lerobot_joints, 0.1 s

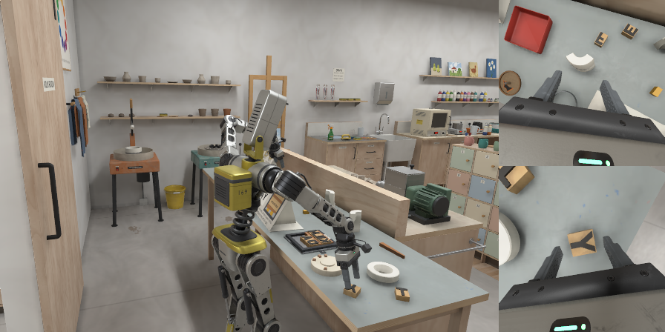R joints 64 133 -103 128 -114 49 77, 123 -546 54, 8 -25 -97, -95 -33 0, 74. L joints -28 133 15 96 -78 47 23, 532 415 255, 48 19 -86, -5 -97 -25, 70. Torso joints 473. Base. Camera -835 -1272 745, 54 81 -23, 83 -55 2
{"right_j1.pos": 63.7, "right_j2.pos": 133.3, "right_j3.pos": -102.7, "right_j4.pos": 128.0, "right_j5.pos": -113.8, "right_j6.pos": 49.1, "right_j7.pos": 76.9, "right_grip.pos": 68, "left_j1.pos": -27.9, "left_j2.pos": 133.4, "left_j3.pos": 15.2, "left_j4.pos": 96.1, "left_j5.pos": -77.7, "left_j6.pos": 47.3, "left_j7.pos": 22.8, "left_grip.pos": 64, "t1.pos": 472.7, "forward.pos": 0.0, "left.pos": 0.0, "turn_left.pos": 0.0}

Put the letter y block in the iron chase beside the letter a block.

{"right_j1.pos": 64.4, "right_j2.pos": 130.9, "right_j3.pos": -106.3, "right_j4.pos": 126.3, "right_j5.pos": -117.1, "right_j6.pos": 47.1, "right_j7.pos": 79.2, "right_grip.pos": 68, "left_j1.pos": -27.9, "left_j2.pos": 133.4, "left_j3.pos": 15.2, "left_j4.pos": 96.1, "left_j5.pos": -77.8, "left_j6.pos": 47.3, "left_j7.pos": 22.7, "left_grip.pos": 64, "t1.pos": 472.7, "forward.pos": 0.0, "left.pos": 0.0, "turn_left.pos": 0.0}
